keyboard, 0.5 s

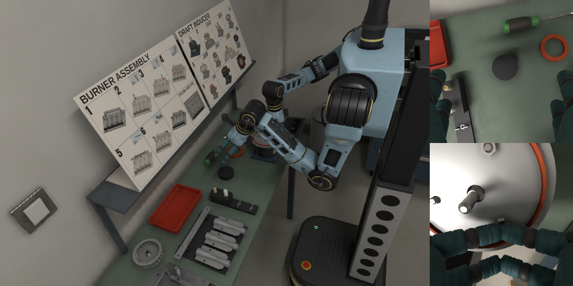R 173 787 1014, 8 100 -1, 9 0 100, 0, tips 19 -6 107, 19 6 107, -19 5 108, -19 -7 108. L -29 691 835, -38 87 33, 65 0 76, 112, tips 19 66 131, 19 -66 131, -19 -66 131, -19 66 132. Base. Camera 876, -8 62 78, 99 13 0

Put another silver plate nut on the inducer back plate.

R> a1 s3 e8
